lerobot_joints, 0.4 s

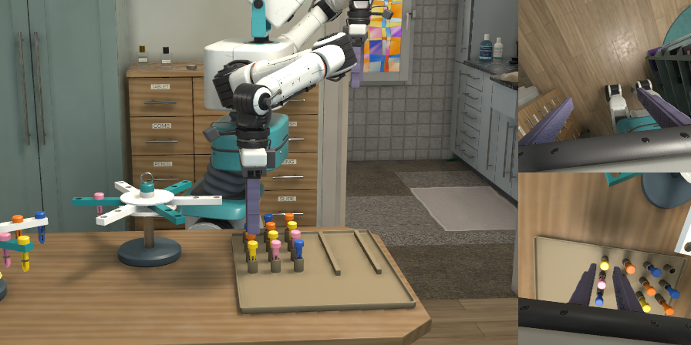R joints 111 23 92 100 73 77 44, 179 -643 108, 0 -1 -100, -27 96 -1, 33. L joints 139 48 -101 117 130 -98 69, 320 190 292, 0 0 -100, 0 -100 0, 128. Torso joints 355. Base. Camera 495 -2139 620, -19 95 -25, 98 20 0
{"right_j1.pos": 110.9, "right_j2.pos": 22.5, "right_j3.pos": 92.1, "right_j4.pos": 100.2, "right_j5.pos": 72.6, "right_j6.pos": 76.5, "right_j7.pos": 44.1, "right_grip.pos": 26, "left_j1.pos": 138.9, "left_j2.pos": 48.2, "left_j3.pos": -101.4, "left_j4.pos": 117.1, "left_j5.pos": 130.3, "left_j6.pos": -98.4, "left_j7.pos": 68.6, "left_grip.pos": 100, "t1.pos": 355.2, "forward.pos": 0.0, "left.pos": 0.0, "turn_left.pos": 0.0}

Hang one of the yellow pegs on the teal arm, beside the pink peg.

{"right_j1.pos": 110.2, "right_j2.pos": 22.9, "right_j3.pos": 93.5, "right_j4.pos": 100.6, "right_j5.pos": 73.6, "right_j6.pos": 75.3, "right_j7.pos": 43.6, "right_grip.pos": 26, "left_j1.pos": 138.9, "left_j2.pos": 48.2, "left_j3.pos": -101.4, "left_j4.pos": 117.0, "left_j5.pos": 130.3, "left_j6.pos": -98.4, "left_j7.pos": 68.6, "left_grip.pos": 100, "t1.pos": 355.2, "forward.pos": -0.1, "left.pos": 0.0, "turn_left.pos": 0.0}
